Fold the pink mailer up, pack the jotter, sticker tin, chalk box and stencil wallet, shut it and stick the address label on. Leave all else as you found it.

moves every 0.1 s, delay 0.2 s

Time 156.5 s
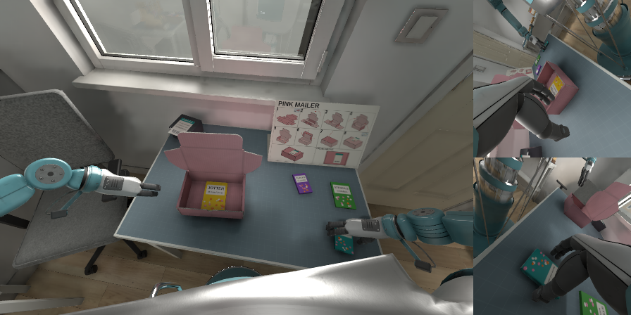C553 R595657285500600499405500531081t515499625i521595626m505595625e636545254 L428624311501594534400499503062t515492625i521414625m504415625e373559238

hold
Rm500499500
hold
hold
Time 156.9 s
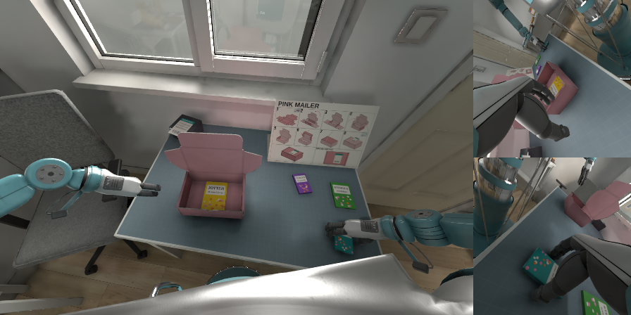C553 R595657285500600500405500532081t515499625i521595626m505595625e636546254 L428625312501594534400499503062t515492625i521414625m504415625e373560238

R501500500m499500500
hold
R501501500
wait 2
Rt500503500i500497500m500495501
hold
Rm500495500
Rt500503500i500497500m500495500
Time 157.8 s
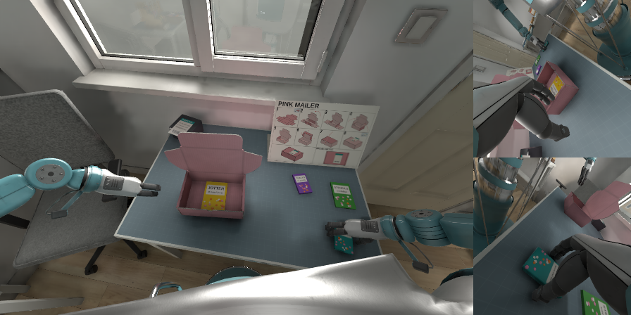C553 R595657285500600500405500532077t515501625i521592626m504593625e636546254 L428625312501594534400499503062t515492625i521414625m504415625e373560238

Rt500503500i500497500m500495500
Ri500497500m500495500
Rt500503500i500497500m500495500
Rt500503500i500497500m500495500
Ri501497500m500495500
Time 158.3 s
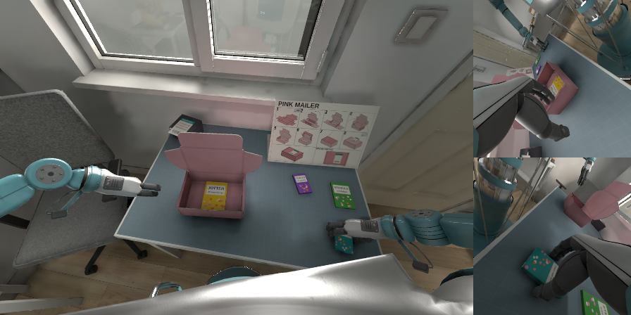C553 R595657285500600500405500532070t515504625i521589626m504589625e636546254 L428625312501594534400499503062t515492625i521414625m504415625e373560238

Rt500503500i501497500m500495500
Rt500503500i500497500m500495500
Ri500496500m500495500
Rt500503500m500495500
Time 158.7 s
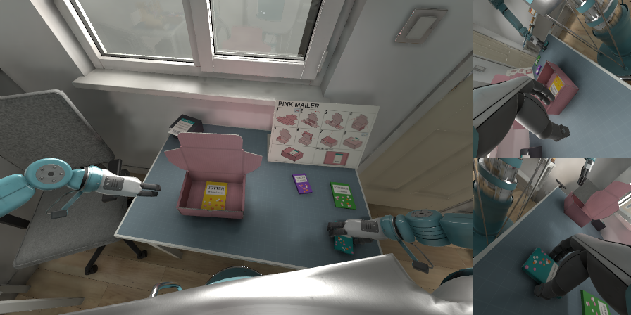C553 R595658285500600500405500532063t515507625i521586626m504584625e636546254 L428625312501594534400499503062t515492625i521414625m504415625e373560238

Rt500503500i500496500m500495500
Rt500503500i500496500m500495500
Rt500499500i500495500m500501500
Rm500501500
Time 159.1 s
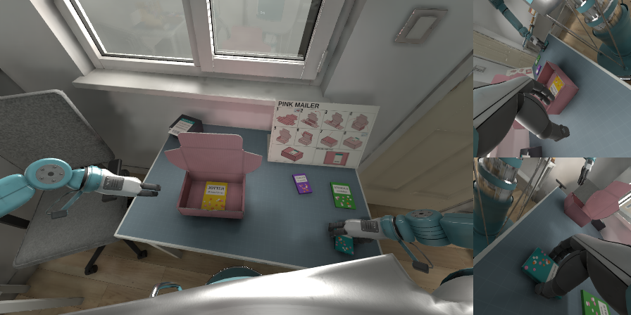C553 R595657285500600500405500532058t515509625i521583626m504580625e636546254 L428625312501594534400499503062t515492625i521414625m504415625e373560238

Ri500495500
hold
Ri500495500
Ri500495500
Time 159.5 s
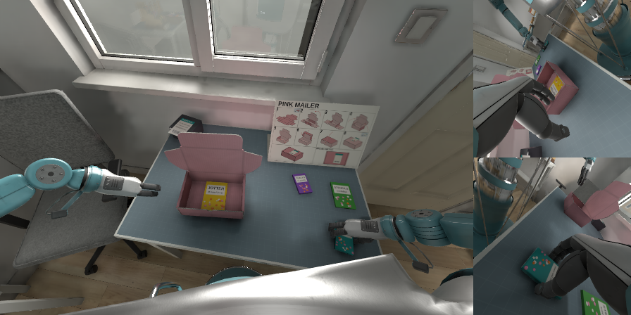C553 R595657285500600500405500532057t515508625i521580626m504580625e636546254 L428625312501594534400499503062t515492625i521414625m504415625e373560238

Rt500505500i500496500m500498500
Rt500512499i500493499m500496499
Rt501517498i500490498m500495499
Rt501515499
Rt501516498i499487498m500493499
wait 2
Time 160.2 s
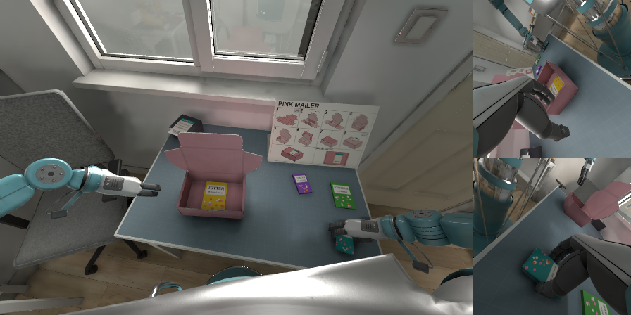C553 R595658285500600500405500532053t515511624i521579625m504579625e636546254 L428625312501594534400499503062t515492625i521414625m504415625e373560238

hold
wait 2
Re501502494
hold
Re501503493
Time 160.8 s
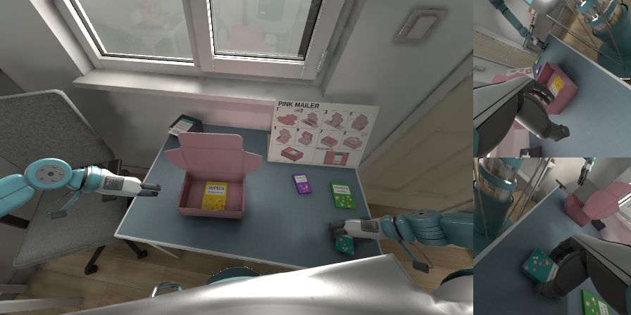C553 R595658285500600500405500532053t515510624i521578625m504578625e636546253 L428625312501594534400499503062t515492625i521414625m504415625e373560238

hold
Re501502492
Re500506491
Re500506490
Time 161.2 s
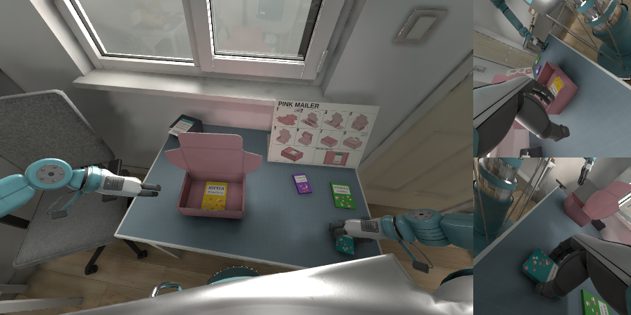C553 R595658285500600500405500532053t515510624i521578625m504578625e636548251 L428625312501594534400499503062t515492625i521414625m504415625e373560238

Re500507488
Re500507487
Re499509487
R500500500e498511484
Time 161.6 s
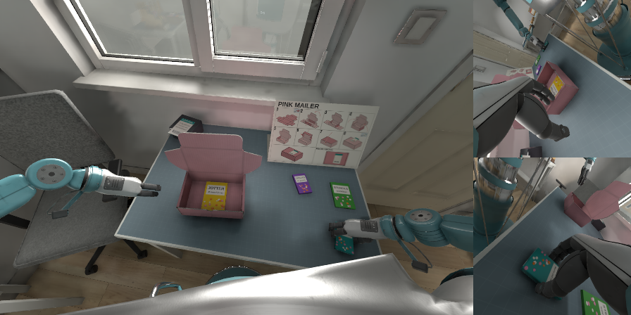C553 R595658285500600499405500532053t515510624i521578625m504578625e636550246 L428625312501594534400499503062t515492625i521414625m504415625e373560238

Re498511481
Re497512480
Re495515479
Re493517477
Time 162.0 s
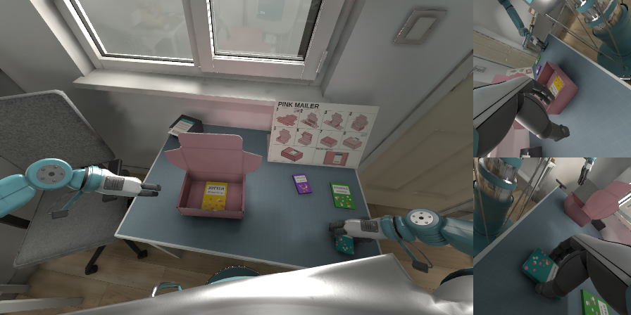C553 R595658285500600499405500532053t515510624i521578625m504578625e635555238 L428625312501594534400499503062t515492625i521414625m504415625e373560238

Re491519476
Re488523476
R500499500e486523477
R499487500e493508483
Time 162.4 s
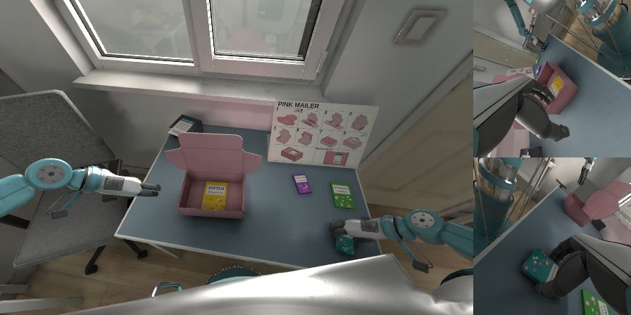C553 R595658285500600499405500532053t515510624i521577625m504578625e631564228 L428625312501594534400499503062t515492625i521414625m504415625e373560238

R497472501e503488490
R485469505500498500500e509481502
R469473511500497500500t500517498e509486515
R456481515500496500500e507494527
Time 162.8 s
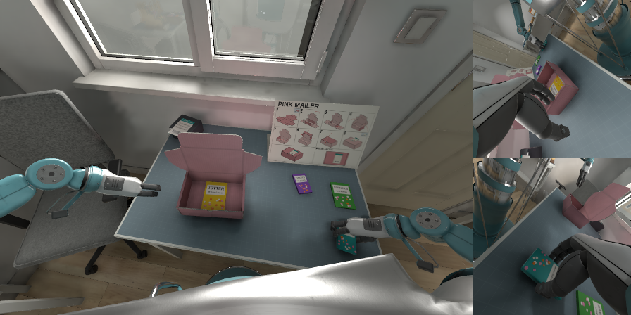C553 R594650285500600500405500532053t515510624i521577625m504578625e631562224 L428625312501594534400499503062t515492625i521414625m504415625e373560238

R449486516500496501500e504501534
R447488517500496501500e499511535
R447489517500496500500e491525529
R447490518500496500500e483538523
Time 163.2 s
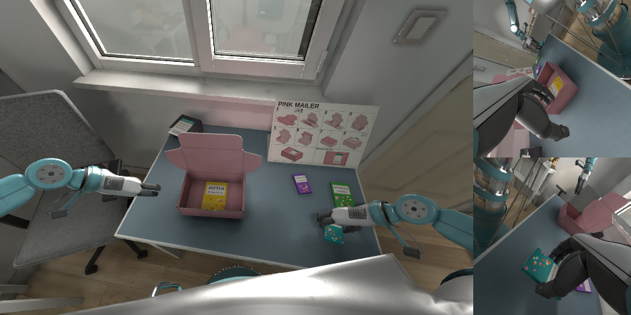C553 R575643291500600499404500526053t515510624i521577625m504578625e633562237 L428625312500594534400499503062t515492625i521414625m504415625e373560238

R447489518501495501500e475544522
R447489518501495501500
R447489518500496501500
R447489517500496501500
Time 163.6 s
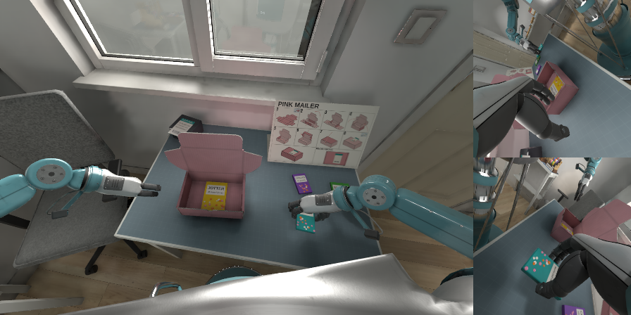C553 R553638299501600500402501520053t515510624i521577625m504578625e623580247 L428625312500594534400499503062t515492625i521414625m504415625e373560238

R447489517500495501500
R447491518500496500500
R447494518500497500500
R446496518500497500500
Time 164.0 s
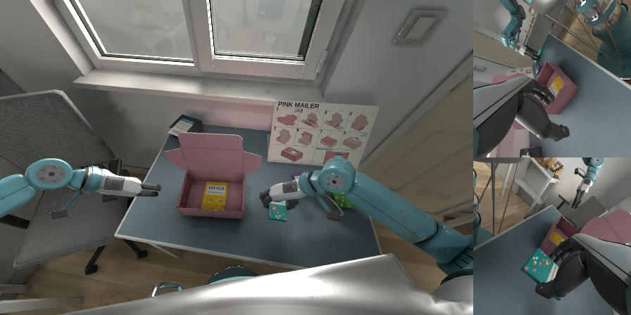C553 R530634306500600500401500513053t515510624i521577625m504578625e606593262 L428625312500594534400499503062t515492625i521414625m504415625e373560238

R446498517
R447499517501498501500
R447500518501498501500
R447501518e449502521
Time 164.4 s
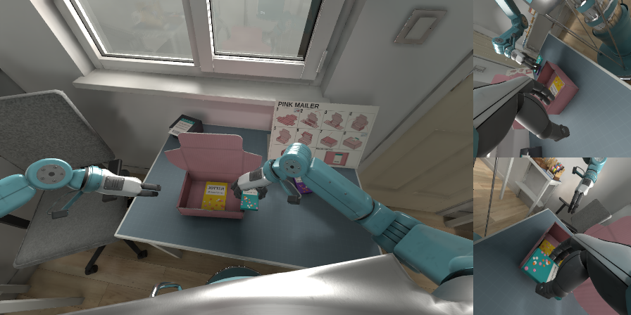C553 R507633314501600499401501510053t515510624i521577625m504578625e585599274 L428625312500594534400499503062t515492625i521414625m504415625e373560238

R448502517500498500500e452496521
R460514513e465495514
R476529510
R491540505501500501500
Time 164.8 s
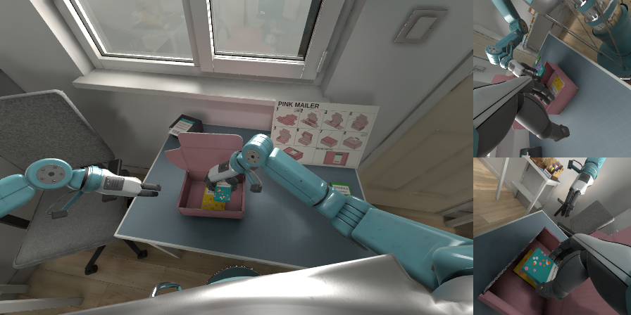C553 R485634321501600499400501507053t515510624i521577625m504578625e565597283 L428625312500594534400499503062t515492625i521414625m504415625e373560238

R498542503
R501536501
R501525500
R501514499
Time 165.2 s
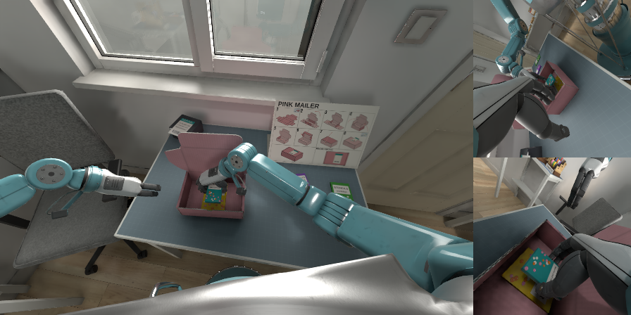C553 R481650323501600500400501506053t515510624i521577625m504578625e561599281 L428625312500594534400499503062t515492625i521414625m504415625e373560238

hold
hold
R500500500
Rt501515499i500490499m500495499
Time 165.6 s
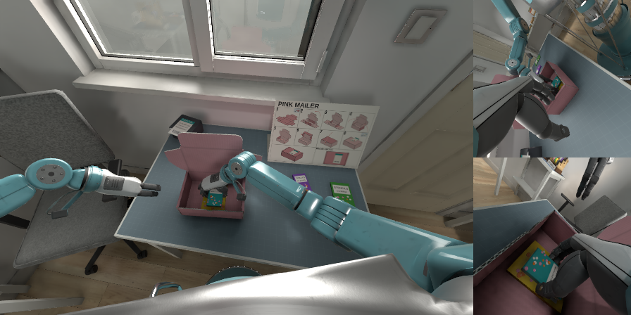C553 R481655323500600500400500506053t515510624i521577625m504578625e561599280 L428625312501594534400499503062t515492625i521414625m504415625e373560238

Rt500506500i500496500m500498500
Rt500499500i500501500m500501500
Rt500499500
Rt500499500i500502500m500502500
Rt500498500i500502500m500503500
Rt500496500i500506500m500505500
Rt500492500i500514500m500511500
Rt500494500i500512500
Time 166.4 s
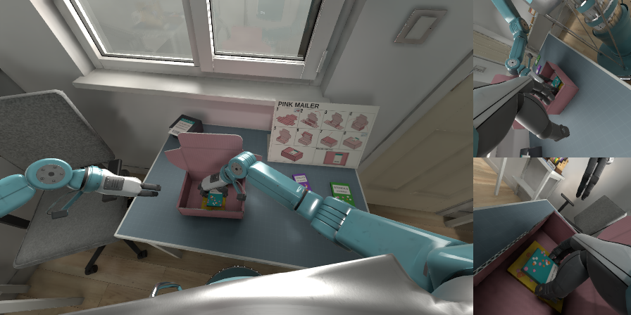C553 R481655323500600500400500506059t515507624i521580625m504581625e561599280 L428625312501594534400499503062t515492625i521414625m504415625e373560238

Rt500498500i500507500
Rm501504500
Rm501501500
hold
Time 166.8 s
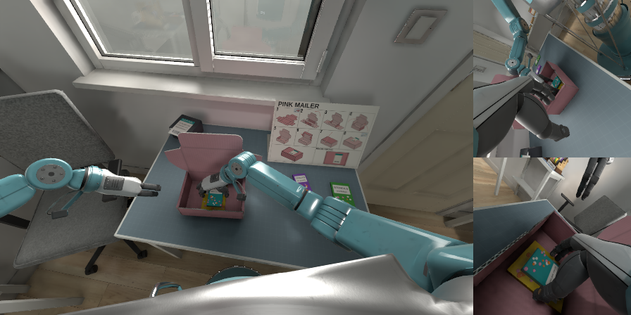C553 R481655323500600500400500506075t515502624i521592626m504591625e561599280 L428625312501594534400499503062t515492625i521414625m504415625e373560238

hold
R500482500
R501463500
R509455499
R518457496t501499500i500501500m500501500
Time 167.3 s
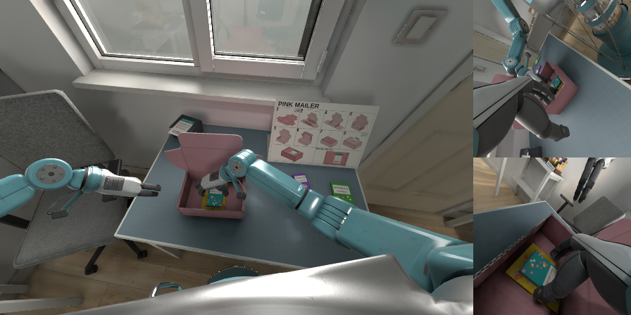C553 R481647323500600500400500506075t515502624i521592626m504591625e562599281 L428625312501594534400499503062t515492625i521414625m504415625e373560238

R532467494
R544479492499499500500
R551491492499498500500m500501500
R554498493499497500500
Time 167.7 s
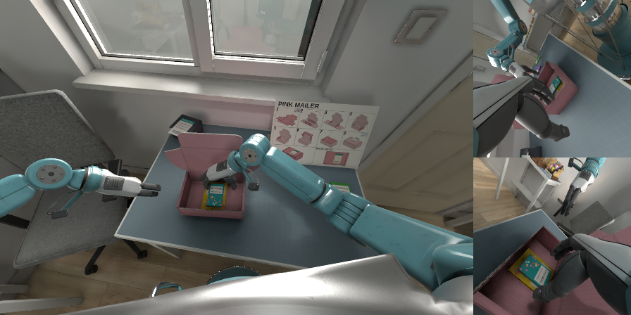C553 R494633321500600500400500506076t515501624i521593626m504592625e575598281 L428625312501594534400500503062t515492625i521414625m504415625e373560238

R554500494
R554501495500498500500
R553504500500497499500
R552508506499497499500
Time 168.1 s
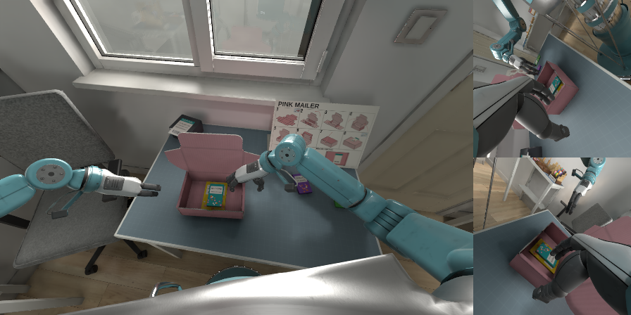C553 R517632318499600500400499503076t515501624i521593626m504593625e595594275 L428625312501594534400500503062t515492625i521414625m504415625e373560238

R550512515499496500500
R549514520500496500500
R548516522500496499500
R547516523500496499500
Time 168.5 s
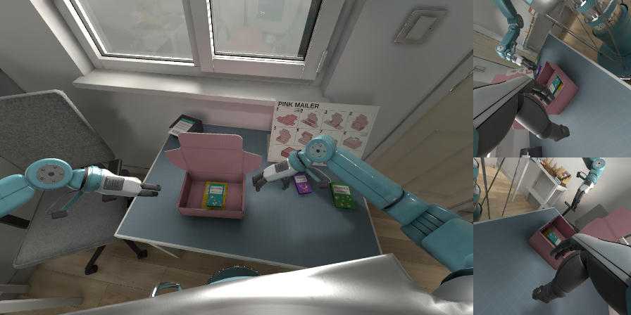C553 R538637323499600500400499497076t515501624i521593626m504593625e606588271 L428625312501594534400499503062t515492625i521414625m504415625e373560238

R546516523500495500500
R547516523500495500500
R546516523500496499500
R543515522501496499500
